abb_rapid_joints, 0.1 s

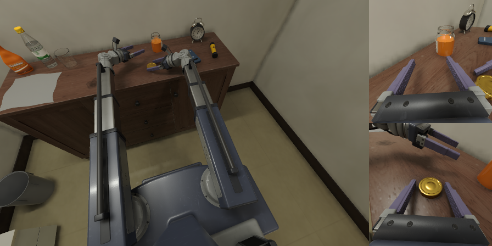R joints 5 111 111 62 -62 104, 797 -51 15, 53 74 -42, 81 -59 0, 72. L joints 1 151 168 71 -49 102, 928 10 57, 67 -71 -24, -73 -69 0, 80. Torso joints 426. Camera 26 -21 561, 49 -16 -86, -30 -95 0
T_ROB_R: MoveAbsJ [5.2,111.2,111.2,61.9,-62.3,103.9], vmax, fine, tool0;
T_ROB_R: g_MoveTo 72.0;
T_ROB_L: MoveAbsJ [0.7,151.2,167.7,71.5,-48.9,102.1], vmax, fine, tool0;
T_ROB_L: g_MoveTo 80.0;
Set_torso [425.6];

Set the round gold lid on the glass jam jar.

T_ROB_R: g_MoveTo 68.0;
